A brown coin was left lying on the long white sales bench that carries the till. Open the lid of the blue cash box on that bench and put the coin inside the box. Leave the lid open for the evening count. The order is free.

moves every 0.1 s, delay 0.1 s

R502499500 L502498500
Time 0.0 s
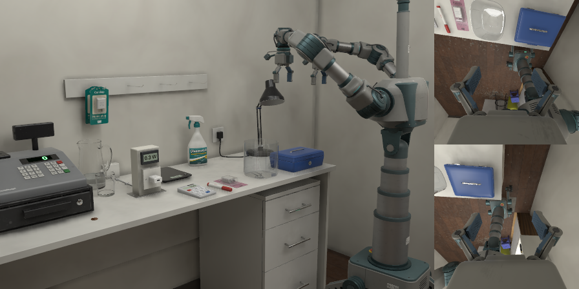C511 R642530851500600500570500572096e722492853 L582523777500600501569500572096e598485699

B498502499
B494509495
R501498498 L501499498 B488518490
B482527486
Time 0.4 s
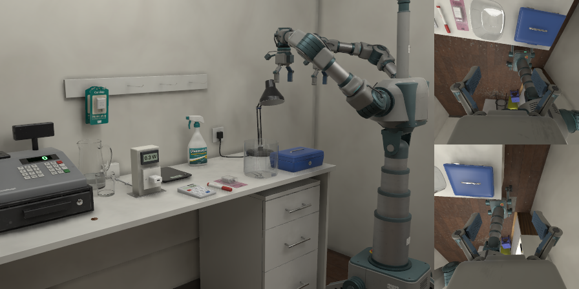C511 R644531851499600499570501571096e722492852 L582523777500600500570500571096e598485697

B477535482
B473543479
B469549475
B466552473
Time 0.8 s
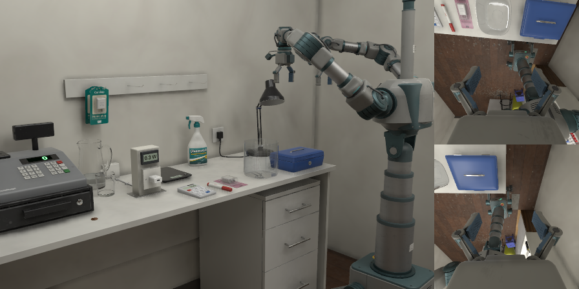C511 R646530831500600500575501566096e723492827 L580523762500600501575500567096e589486681

B464554471
B463556471
B463556471
B465554471
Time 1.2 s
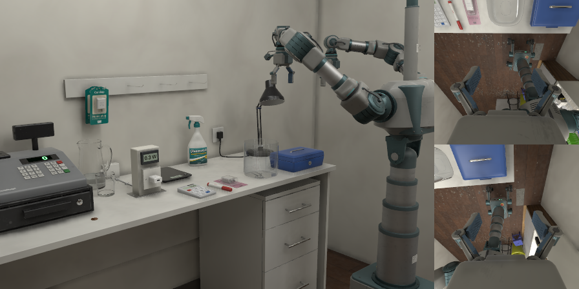C511 R648530808499600500580500560096e726492797 L576523744500600501580500560096e579485664

B467551473
B469547476
B473542479
B478534482
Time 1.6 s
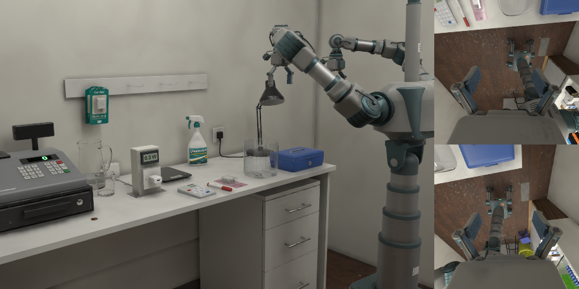C511 R647530788500600500585500553096e725492772 L571524729500600501584499554096e569485651

B483526486
B488517491
B494508496
hold
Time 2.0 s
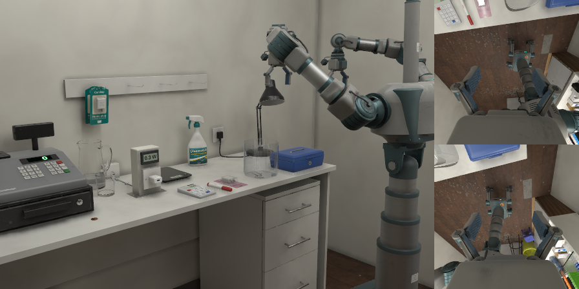C511 R647530780500600500586500551096e726492762 L568524724500600501586499551096e565485646

hold
hold
hold
hold
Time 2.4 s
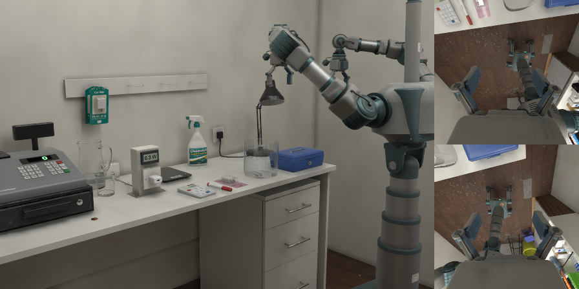C511 R649531781499600500586501551096e725492762 L571523726500600501586500551096e565485646

hold
hold
hold
hold
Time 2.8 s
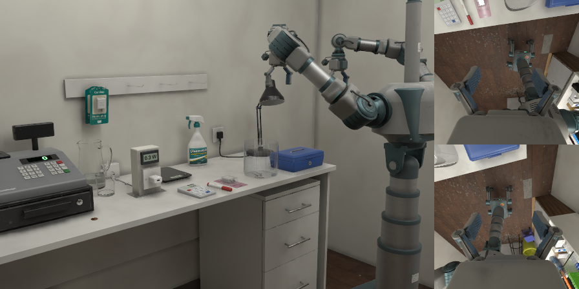C511 R647530780500600500586500551096e724492762 L569524724500600501586500551096e564485645

R502505501501499501500 L506506503502500501500
R503513503503499503500 L510515508504500502500e494508505
R503522506505498504500 L515526514506500504500e491512508
R503529508507497506500 L519534519508500505500
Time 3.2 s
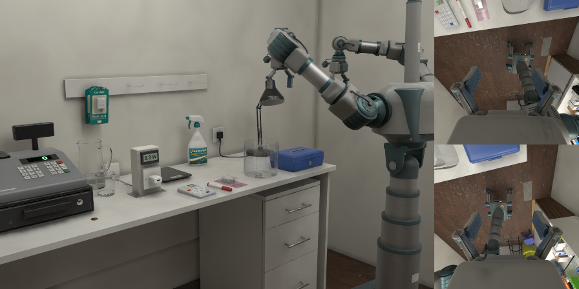C511 R648536782497600504585501552096e728494763 L572530728497600506586500551096e562488646

R502535509508496507500 L521539521509500506500
R503538510508496507500 L522540522509499506500
R503539510508496507500e516516508 L523541522510499506500e502503517
R503539511509496508500e516516507 L522541522510500506500e504502520
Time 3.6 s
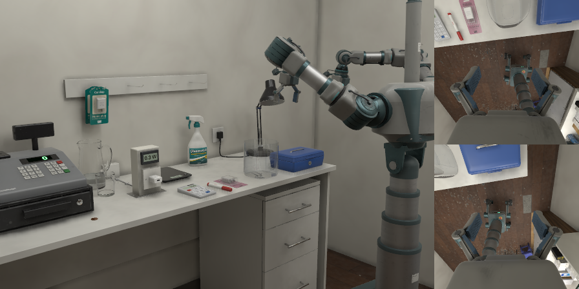C511 R648553787486598516582502557096e735501767 L581548738488598519585501552096e562490651

R502539510509496508500e515518508 L522541522510500505500e505503524
R502539510509496508500e513519508 L522541522510500505500e507503528
R502539510509496508500 L521542522510500506500e506510533
R502539509509495508500 L521541522510500506500e504517536
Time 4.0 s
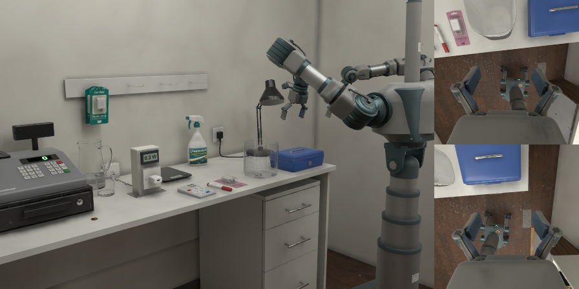C511 R648568791476593526578503562096e740506769 L589564746481593530585501552096e564491659

R502539509509496507500 L521541522510500506500
R502539510509496507500 L521541522511500506500
R502539510509496508500 L521541522510500506500
R502539509509496508500 L521541522510500506500e510533542
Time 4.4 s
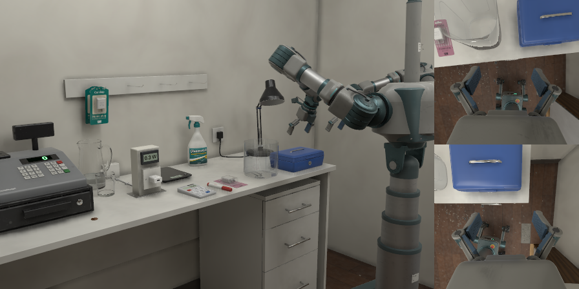C511 R649588796462585537573503568096e746518773 L599585757472585544585501553096e570499679

R501539509509496507500 L521541522510500506500e510539541
R501538509509496507500 L520541522511500506500
R501535508508496507500 L519539522510500506500
R502531507508497506500 L518536520509500505500
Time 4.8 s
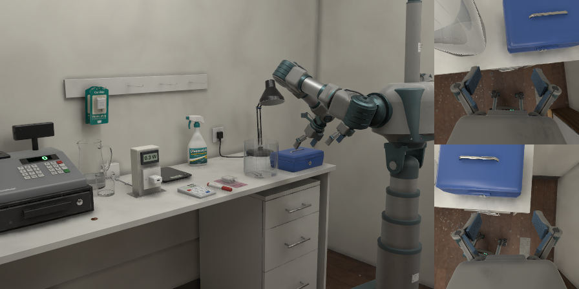C511 R649605801452576544569501573096e749532775 L608603767465576555585501553096e576515696

R501523506506498505500 L514528515508500504500
R500516504504498504500e505525500 L509520510506500503500e506533514
R500507501503499502500e504517500 L504509504e501523507
L500502500502500501500e499511502
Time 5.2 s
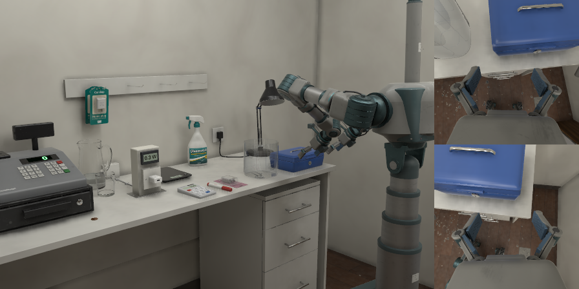C511 R650614803446570548567500575096e751541775 L613613772462570560585500553096e580527703

Le501502501
hold
hold
hold
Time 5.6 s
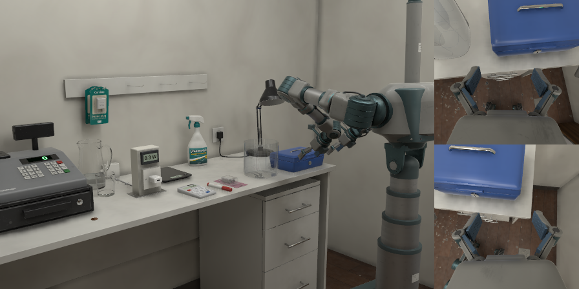C511 R650613803446569548567500574096e751542775 L613613772462569561585500553096e580527703

hold
R499498498 L500498498
R499497498 L499497497
R499497498
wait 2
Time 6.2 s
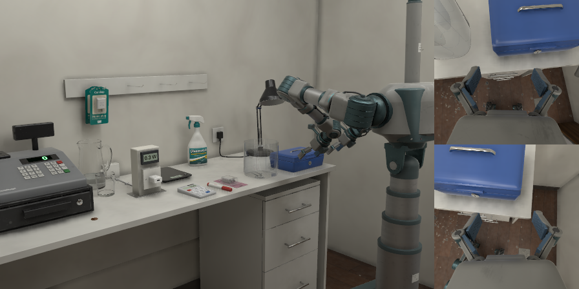C511 R650613803447569548567500574096e751541775 L613613772462569561585500553096e579527703

R494505502 L497506505
R488512506 L494514512
R481521511 L491522519500501500500
R477525514 L489526523e498535503
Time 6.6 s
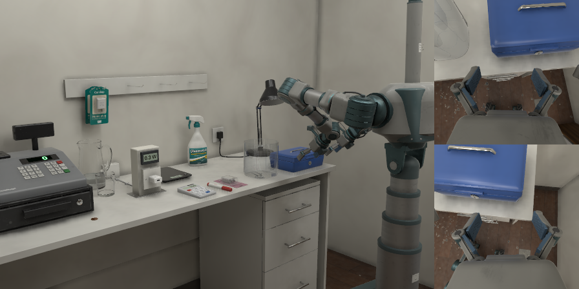C511 R646617805447569548567500574096e745545776 L611617776462569561585500553096e580532704

R479522512 L490523521500501500500
R483515509 L491517516500501500500
R487508507 L494509513
R490504504 L496505510
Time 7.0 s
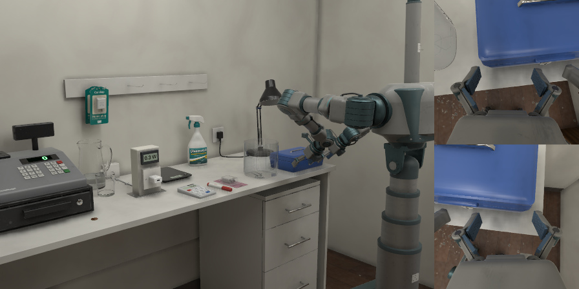C511 R638626810447570548567500574096e736550778 L607627785462570561585501552096e581542706

R491501499 L501501508
R492499495 L505500506
R493497494498499502500 L506498505502500497500
R493496494496499505500 L506496505504500495500
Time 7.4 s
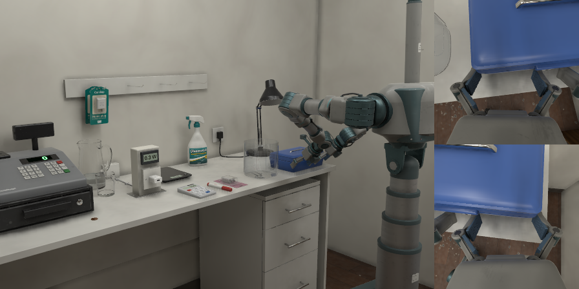C511 R635627811447570548567500574096e734550778 L607628787462570561585501552096e582543706

R493494493493499508500 L506494505507501491500e494503496
R493492492491499511500 L506492504509501489500
R493492492492499510500 L506491503509501490500
R494493492494499508500 L507492502507501492500
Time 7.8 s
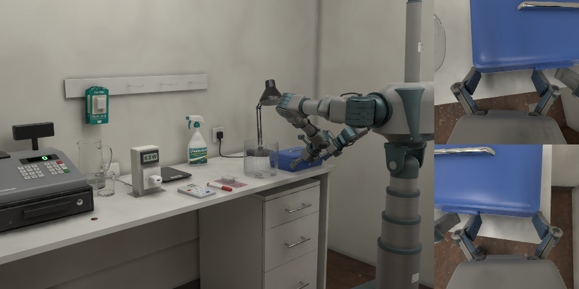C511 R635626812439567542566515573096e739552777 L607627788470568567584487552096e576545702

L507494502505501494500
hold
hold
hold
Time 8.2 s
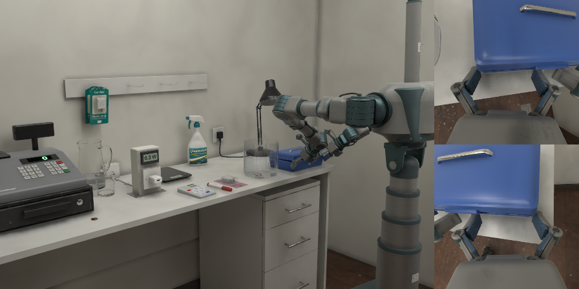C511 R635625812436566540566520572096e740552777 L607626788473566570583480551096e575546701

R495490496499498501500 L504496499
R496484500 L501495496
R495473505 L501491488
R494466509 L500486481e491489493
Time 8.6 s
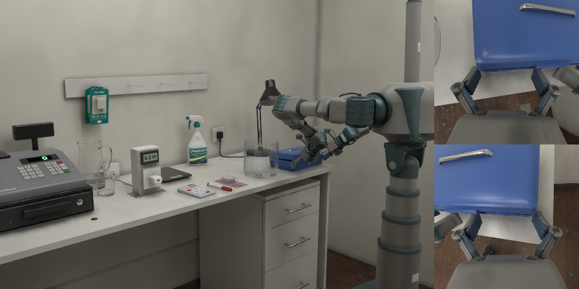C511 R635623812436566538565521573096e740550777 L607625788474566571584479550096e574545700

R490458514 L500482476499500501500e493484494
R485454518 L500480472498500502460e493482493
R480453523 L499475465496500503460
R477456527 L494473459494500503460
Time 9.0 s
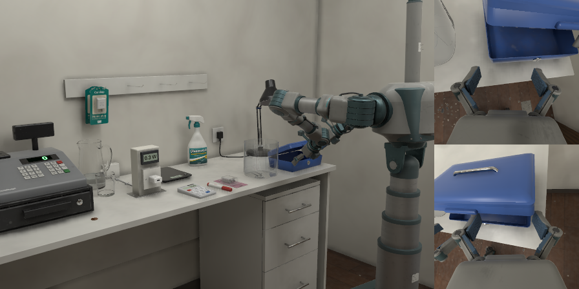C511 R631608818435566538564522574096e736537778 L607619778473566570584481550096e570539697

R474461530e472491499 L483474459493500502460e480473475
R473467530e476509501 L471479461492500499465e478473467
R477478527500501500500 L466482462491500498500e474476459
R478481525 L464482463492500497500e472486452
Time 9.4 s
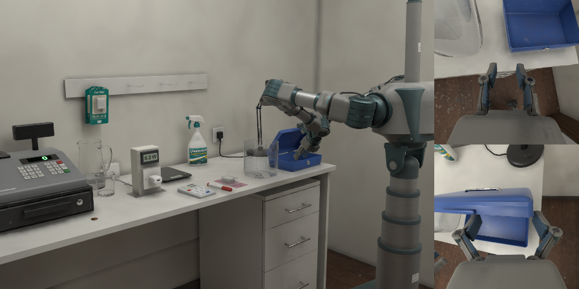C511 R619591832435566537564522574096e722530777 L599608760472573563585488551036e558525681

R482488519 L464482463492501497500e473491447
R485492516 L464483463491501497500e475497444
R488494514 L464482463491501497500e479500443
R491495511 L464482463491500498500e484502446
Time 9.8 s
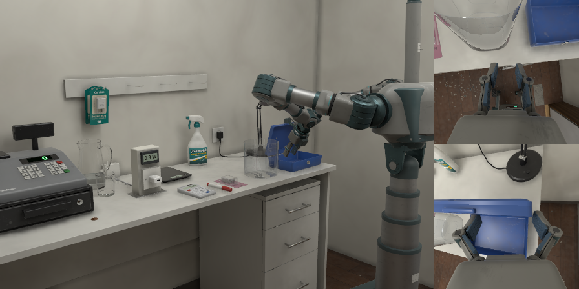C511 R611586841435566538564522573096e712536777 L583601745477581554585491552036e547523657

R502495497 L464482463491500498500e488506447
R515495482 L464483464491501497500
R527493469 L465482464492501497500
R534493461500500500500 L465482463492501498500
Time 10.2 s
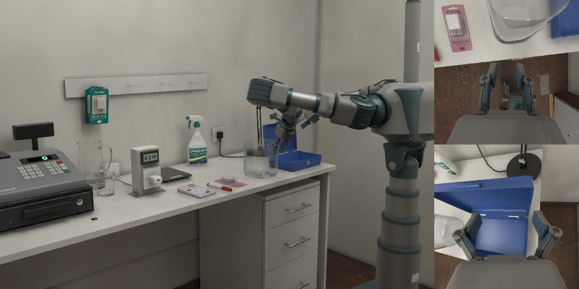C511 R612585840435566538565522573096e715533777 L569595732480587545585493552036e544525639

R537494458499501499500 L465482463491500498500
R537494457499502497500 L465482464491500497500
R536492457498503495500 L464483465491501497500
R535490457497504493500 L464483465491501498500e504507474
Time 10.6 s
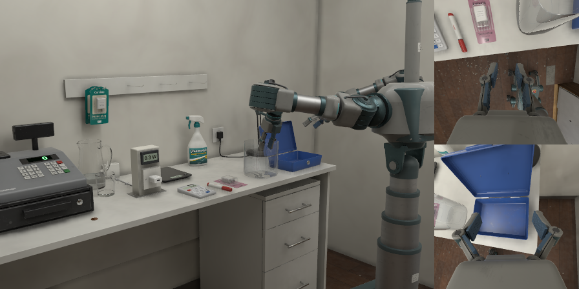C511 R626583823437566540566520572096e733521776 L553588716484593534586496552036e544528619

R535489458497506491500e525489493 L465482466492500498500e505504479
R535488458497508489500e519490493 L468483468492500498500
R535488459496509488500e514486492 L475487474493500498500
R534485459496509488500e510479490 L482490482495500499500
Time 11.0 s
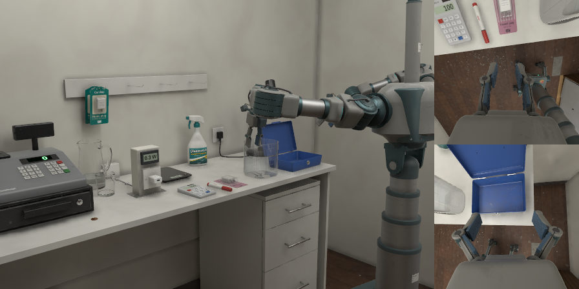C511 R643578803451576543576513564096e747514771 L537580700488597523586499551036e546532607

R534487460496509488500e507479490 L491494490
R533488463496508488500e504482491 L498496496
R526490470497506490500e502485493
R519492479498505493500e499489495
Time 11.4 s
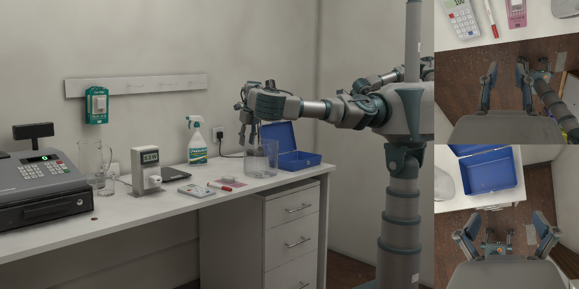C511 R656573786469584544584503554096e751506767 L533579697489597520586500551036e546533606

R511496489e498494497
hold
hold
hold
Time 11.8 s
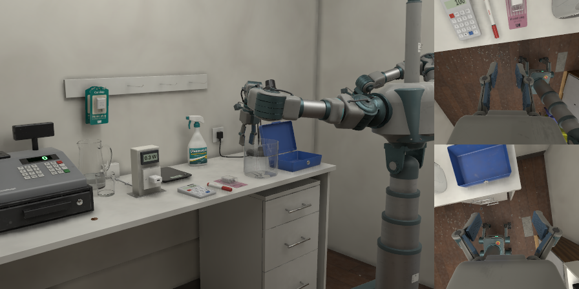C511 R659572782474586544586500551096e751505766 L533579697489597519586500551036e546533606

hold
hold
R503499500 L503498500
hold
hold
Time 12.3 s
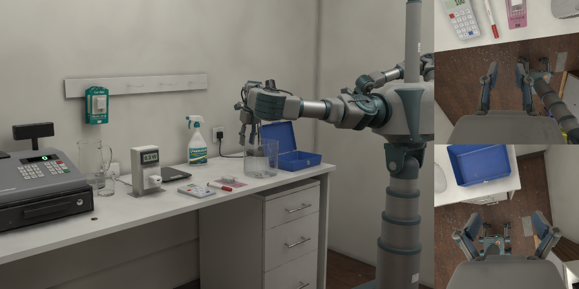C511 R660572782474586543586500551096e751505766 L533579697489597519586500551036e546533606

hold
B500501500
B501505501
B504512503
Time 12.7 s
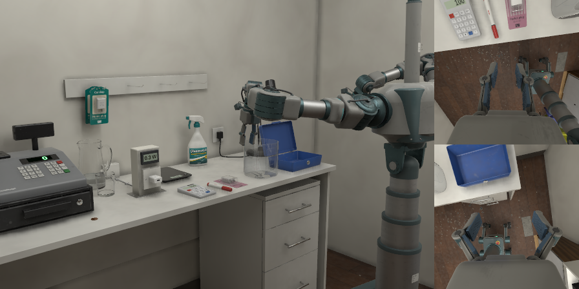C511 R659572782474586543586500551096e750505766 L533579697488597519586500551036e546533606

B507522505
B509532507
R493497496500500499500 B511541509
B514548511
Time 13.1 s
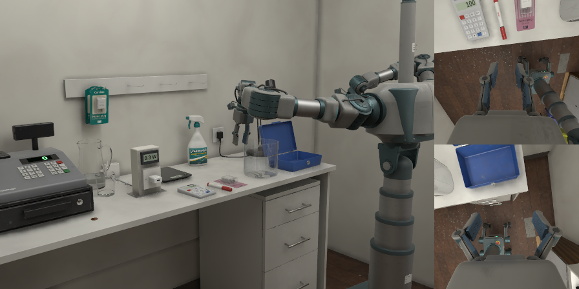C511 R645572779473587542585501553096e734504764 L520578691488597519585501553036e534533600

R496497496 B516554513
B517559514
B517562515
B518564515
